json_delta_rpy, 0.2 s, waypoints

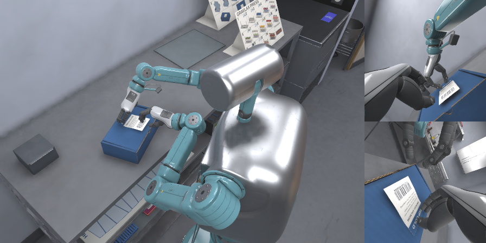R 562 -136 95, 35 10 -93, -4 99 9, 19, tips 12 30 123, 20 63 125, 5 67 125. L 438 -113 144, 65 2 -76, -76 -4 -65, 24, tips 15 -27 124, 21 -66 125, 4 -66 125. Base. Camera 14 615 1040, 24 -64 -73, -93 -37 2

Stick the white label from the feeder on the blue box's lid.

{"right": {"position": {"x": -1.5, "y": -0.4, "z": 3.9}, "rotation": {"roll": -0.3, "pitch": 0.6, "yaw": 0.0}, "grip": 0.25, "thumb": {"thumb_x": 3.0, "thumb_y": -2.2, "thumb_z": 1.0}, "index": {"index_x": 0.2, "index_y": 2.6, "index_z": 0.8}, "middle": {"middle_x": 0.0, "middle_y": -0.7, "middle_z": 0.0}}, "left": {"position": {"x": 12.3, "y": 42.3, "z": 17.2}, "rotation": {"roll": 0.0, "pitch": -1.1, "yaw": -2.0}, "thumb": {"thumb_x": -0.2, "thumb_y": 0.2, "thumb_z": 0.2}, "index": {"index_x": 0.5, "index_y": -0.2, "index_z": 0.5}}, "base": {"forward": 0.0, "left": -0.2, "turn_left": 0.0}}
